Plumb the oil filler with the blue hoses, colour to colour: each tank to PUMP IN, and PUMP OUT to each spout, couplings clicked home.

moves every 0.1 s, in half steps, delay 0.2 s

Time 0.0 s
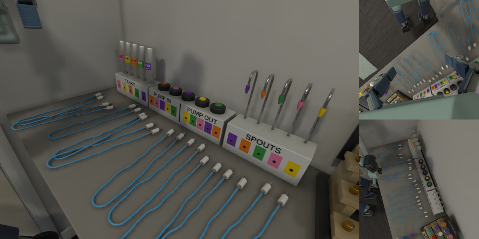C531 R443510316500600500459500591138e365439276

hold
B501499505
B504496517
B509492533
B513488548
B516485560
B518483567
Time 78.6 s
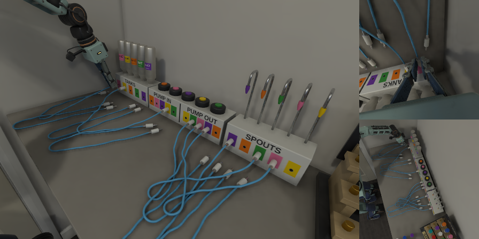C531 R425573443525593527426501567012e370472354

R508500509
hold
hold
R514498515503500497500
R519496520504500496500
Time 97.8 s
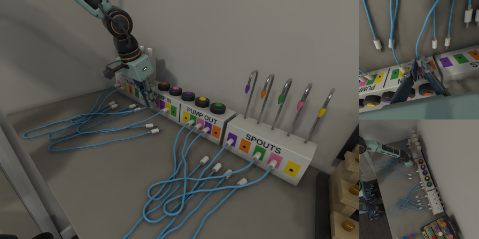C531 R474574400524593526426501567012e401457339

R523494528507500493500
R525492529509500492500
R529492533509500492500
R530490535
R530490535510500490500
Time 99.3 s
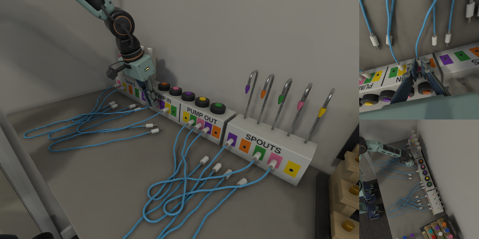C531 R476574402526593527426501567012e401458339

R500500500
hold
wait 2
R499500499500500500510
R500500500500500500506
hold
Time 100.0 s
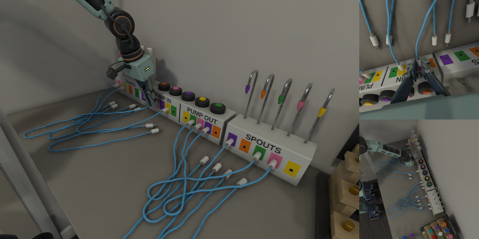C531 R476574402526593527426501567012e401458339

R500500500
hold
hold
hold
R495484494
R486468488
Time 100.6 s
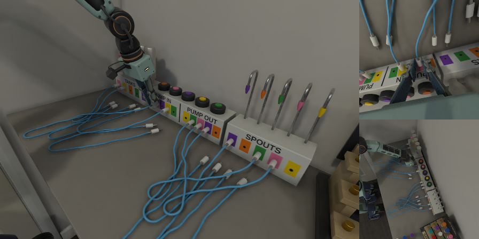C531 R475574402526593527426501567019e401458339

R464466488499502501500
R442478494499506501500
R426492501500508500500
R424502504500510500500
R440506504499508501500
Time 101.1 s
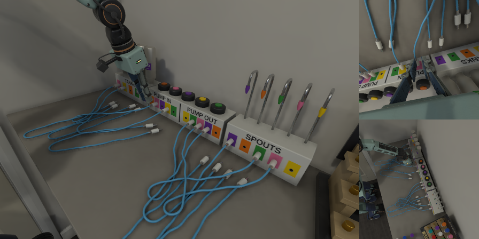C531 R468568400526593526427501569019e395453335

R459506503499506501500
R480504499
hold
hold
hold
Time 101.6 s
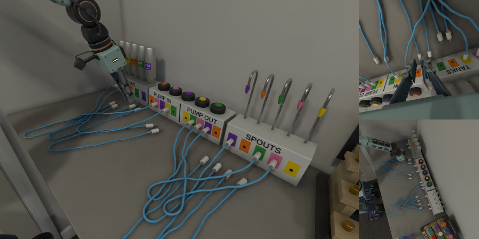C531 R454569401527593525432501573019e385452333

R504510507
R508520512501502499500
R512534513
R511542512
R511542512
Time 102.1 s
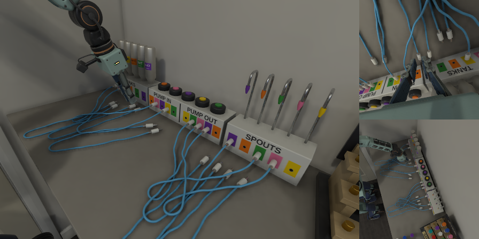C531 R455572403528593525432501574019e386453335

R510536510
R507526507
R506520503
hold
R501504501
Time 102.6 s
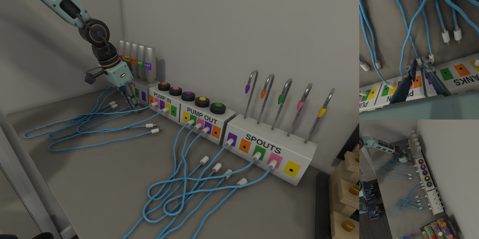C531 R458581405528593525432501574019e390458342

R500500500
R500500500500500500481
hold
hold
hold
hold
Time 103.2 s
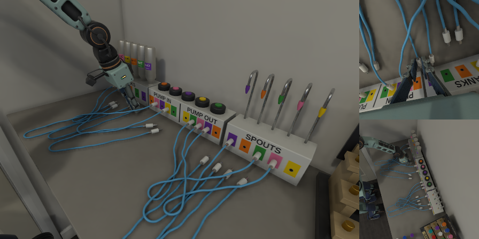C531 R458582405528593525432501574016e391459343

hold
hold
hold
R500486500
R499468499
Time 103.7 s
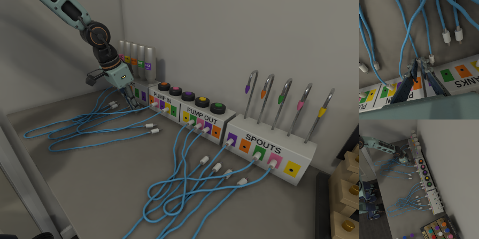C531 R458582405528593525432501574012e391459343

R500450497
R504440493
R526448481500496500500e504480475
R552466468500492500500e528484477
R571484458500490500500
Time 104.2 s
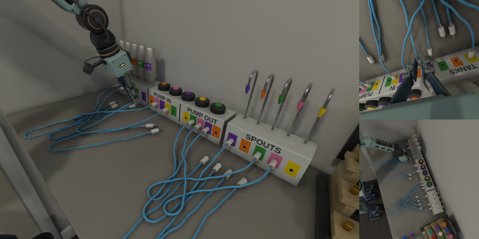C531 R458573404528593525432501574012e388455338

R575498457500490500500
R560510468500492500500
R543520479500494500500
R523526492
R510526499
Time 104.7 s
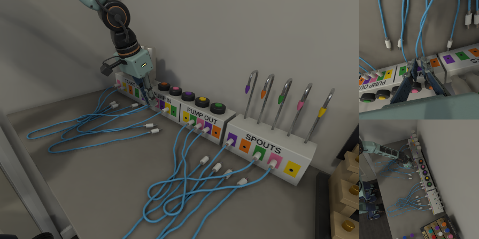C531 R476570394525593527426500567012e400453333

R503516503
hold
hold
hold
R503500500
R506500503499500501500
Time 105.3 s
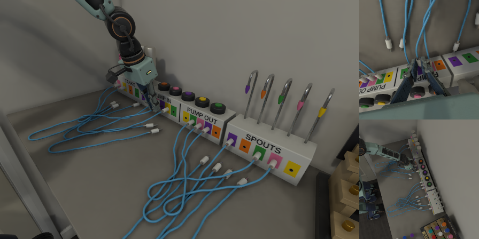C531 R478574394525593527426500567012e404455334

R508500506
R508500509
R510500510
R510500510
R507498507501500499500
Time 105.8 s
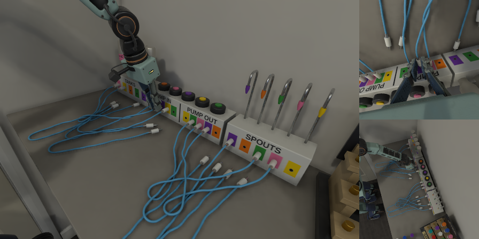C531 R479574395524593526426500567012e405456336

hold
hold
hold
R510498510503500497500
R516496517504500496500
R521494522506500495500
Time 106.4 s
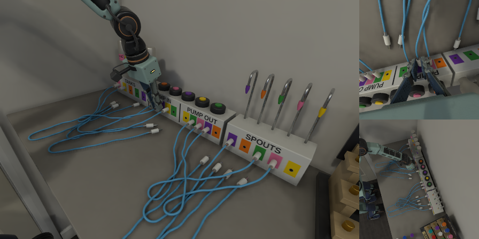C531 R480574396524593526426500567012e405456337

R523492528507500493500
R526492530509500492500
R525490529
hold
R523490525
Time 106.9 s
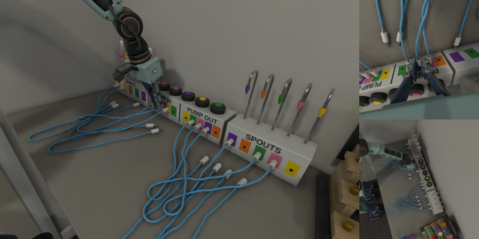C531 R481574397525593527426500567012e406458338

R511494512506500495500
R499498499501500499500
R496498496
R496498496
hold
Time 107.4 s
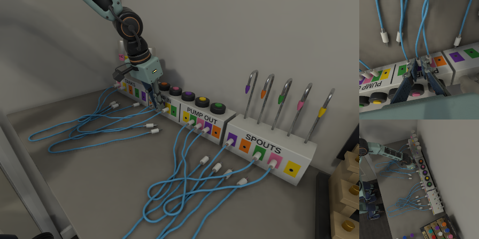C531 R481574397525593527426500567012e406457337

hold
R499500499500500500500
hold
hold
hold
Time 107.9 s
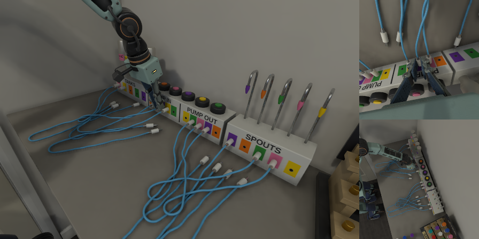C531 R481574397525593527426500567012e406457337

R500500500
hold
hold
hold
R500500500500500500510
R500500500500500500507
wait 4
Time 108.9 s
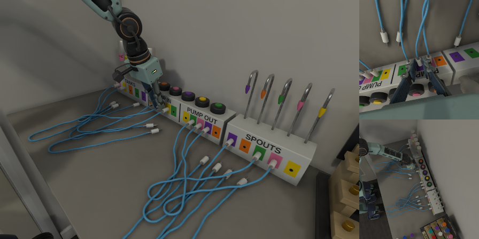C531 R481574397525593527426500567019e406457337

R495482494499500501500
R486464491
R465460503500504500500
R444472520500508500500
R422488540497512500500
R414504548497514500500
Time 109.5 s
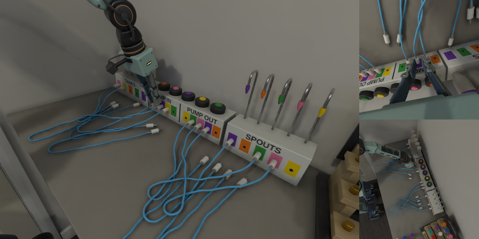C531 R476568397525593527427500568019e402454334

R412512553500514500500
R421512547500512500500
R438508536500508500500
R460506524500506500500
R481504509
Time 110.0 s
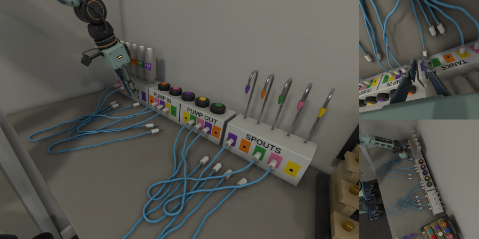C531 R454569410528593523435501576019e385456339

R493502504
Re496502504
hold
hold
R506508503500502500500
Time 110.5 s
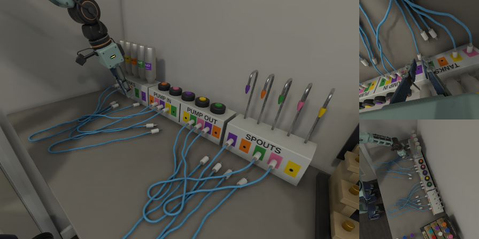C531 R451569412529593522437501578019e381458341

R511518509500506500500
R512532513
R514542512
R511542509
R510534507
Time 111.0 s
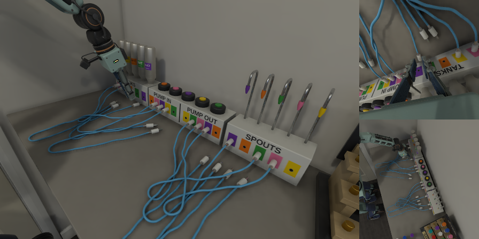C531 R453574414529593521439501579019e381461345

R505526506
R507520504
R503512503
hold
hold
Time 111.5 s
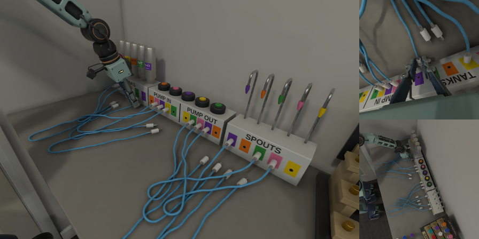C531 R455582416529593521439501579019e384465350

R500500500500500500481
hold
hold
hold
hold
hold
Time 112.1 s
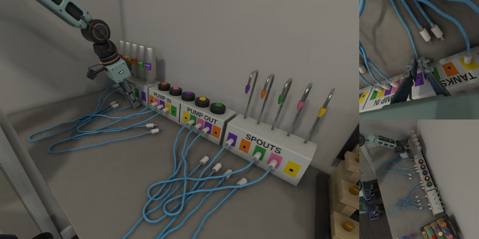C531 R455582416529593522439501579013e385465350

hold
hold
R496484493
R490468487
R488454478500494500500
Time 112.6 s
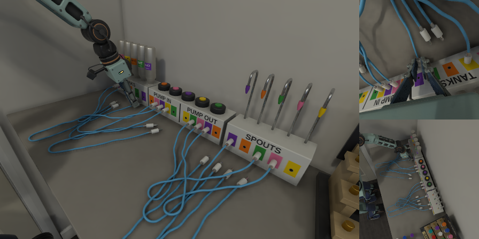C531 R455582416529593521439501579012e385465350

R489454474500488500500
R504470475499480501500
R519490482499476501500
R527506499499482501500
R522510512500490500500
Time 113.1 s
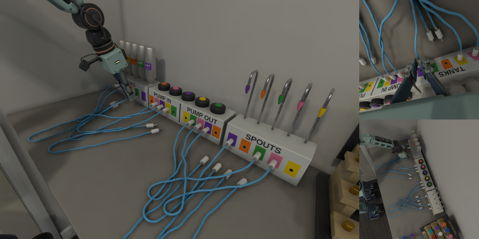C531 R454572410527593525431501572012e385457341

R511506512
hold
R500500500
hold
hold
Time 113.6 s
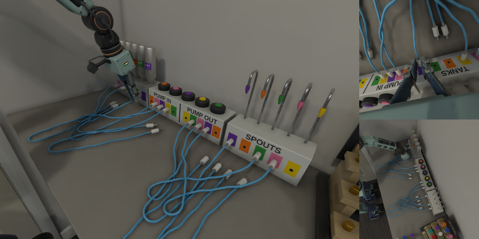C531 R458574411525593526426501567012e391457341

hold
R503500503
R507500507499500501500
R508500509
R508500509
R508500509
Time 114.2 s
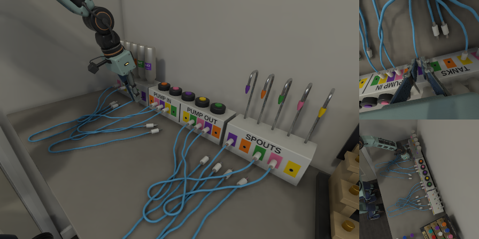C531 R458574412525593526426501567012e392458342

R510498510
hold
R505500506
hold
hold
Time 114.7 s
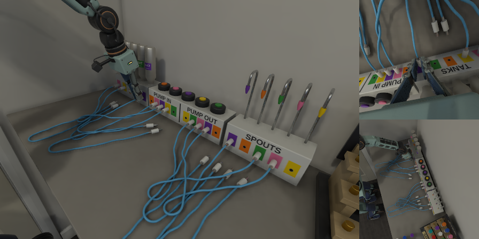C531 R460574414524594525426501567012e393459343

R511498512503500497500
R516496517504500496500
R519494523506500495500
R523492528509500495500
R526492530510500493500
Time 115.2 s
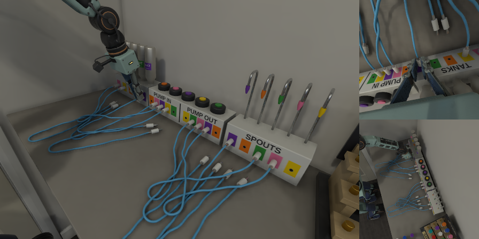C531 R460574415524594525426501567012e393460344

R526490528
hold
R523490525
R511494512506500495500
R499498499501500499500e489496494
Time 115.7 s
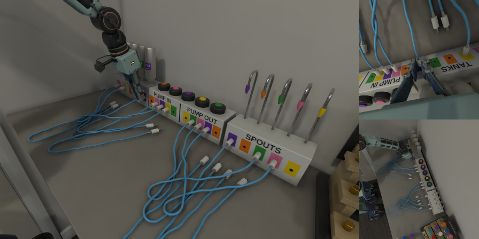C531 R461574415524594526426501567012e394461345

R496498496
R496498496500500500500
hold
hold
R499498499500500500500
hold
